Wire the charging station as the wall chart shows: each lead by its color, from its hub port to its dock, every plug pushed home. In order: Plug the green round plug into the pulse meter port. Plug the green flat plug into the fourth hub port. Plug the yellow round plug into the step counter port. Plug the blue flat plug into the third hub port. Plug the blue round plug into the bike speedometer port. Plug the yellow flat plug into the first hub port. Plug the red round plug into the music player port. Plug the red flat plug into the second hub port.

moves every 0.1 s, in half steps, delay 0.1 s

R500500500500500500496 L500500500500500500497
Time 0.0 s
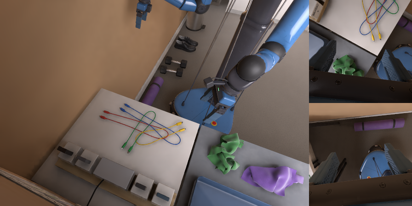C554 R485661513484599497530508595094e570629512 L555647348464593495506507600094e627622405

R502496492498508500500 L503498507496508499500
R506492481496520501489 L505496515492518498490
R508486467491534502500 L507494526486532497500
R511480455487548502489 L511494537480544496492
R515476446484558501500 L513492547476554497500
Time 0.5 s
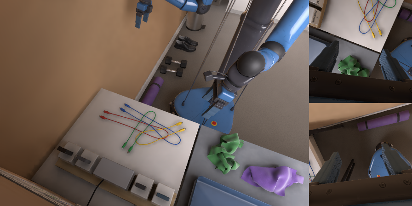C554 R486658506482598495552514584075e572629512 L556646353465593494529517594076e629623409

R516474438482566500491 L512492551474560497493
R517472436480568500500 L514492552474564495500
R515472436478568500491 L514490554475564493492
R515474434478568498500 L514490554473564493500
R517474434476568497492 L512492553473564493492
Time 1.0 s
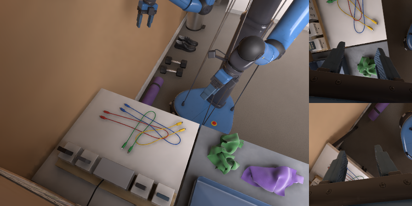C554 R491651488477597490591525533057e574629511 L560644368465593491576534555061e635627418

R517472436476568497500 L512492553473564493500
R517472436474566495491 L514492554473564493493
R515472436474566495500 L516492552475564493500
R515474436474566495493 L514490552475564491492
R514474440475562493500 L512490551473564491500
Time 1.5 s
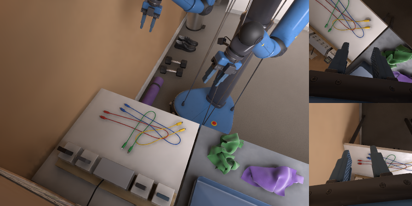C554 R495643471471595484592522467033e574629509 L564641382465593489594534491038e642629425

R513476443475558493497 L514492554473564491494
R511482455481546494500 L513492549475560491500
R508486469487532495500 L512492545479554492500
R503492482490518498500 L509494536483544493500
R502496492 L507496526487530495500
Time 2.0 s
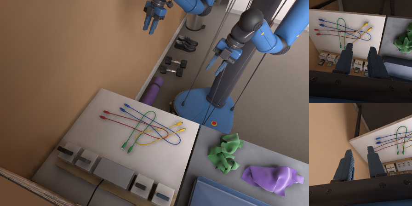C554 R497639460469593481573511433030e572629507 L567639395466593486577519439032e648629430

L503498515493518497500
L501498506498508500503
hold
L500500500
hold
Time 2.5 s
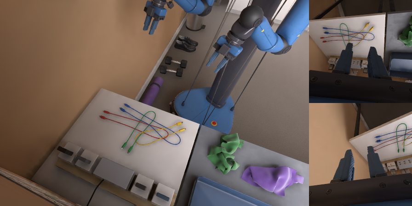C554 R497639460468593480573511433030e572629507 L568639397465593486571516432035e650629430

L500500500500498500495
hold
hold
L500500500500500500504
B503499502
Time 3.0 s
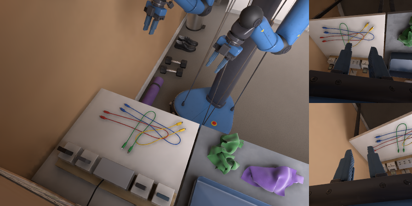C554 R497639460469593480573511433030e572629507 L568639397465593486572516432030e650629430

B508496506
B513494510
B518492513
B523490516
B527488520
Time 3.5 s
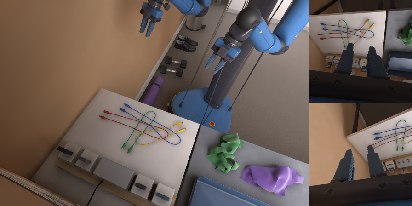C554 R490639452469593479576511436030e563629502 L564639392466593484575516435029e644629428

B530487523
B533485525
R500500500 B536484527
B538484528
B539483529
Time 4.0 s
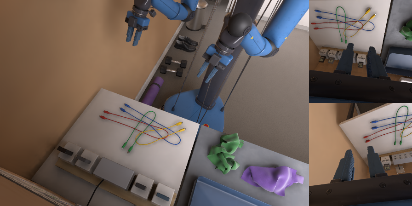C554 R475639431471593476582511444030e542629488 L554639379468593481581516443029e630629423

B539483529
B539483529
B538484528
B536484527
B533486525
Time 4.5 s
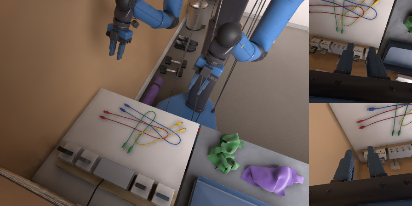C554 R460639407474593473588510453030e521629471 L544639363470593478586516452029e615629416

B530487522
B527488520
B522490517
L502498502 B517492514
B513494510
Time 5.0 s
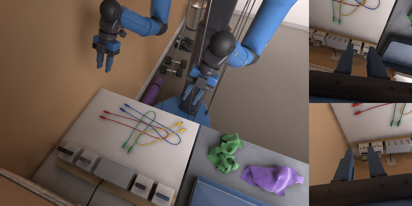C554 R451639390477593472591510459030e508629458 L538639352472593476590516458029e606629410

B508496506
hold
hold
hold
R502502502 L502502502
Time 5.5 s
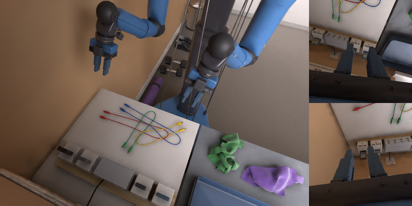C554 R451639388477593471591511460030e506629456 L538639351472593475590516459029e604629409

R500512500e500512500 L500512500e500512500
R498524498e498524498 L498524498e498524500
R498532498e498534498 L498532498e498536498
R500540500e500540500 L500540500e500540500
R502550500e503544505 L500550500e504542503
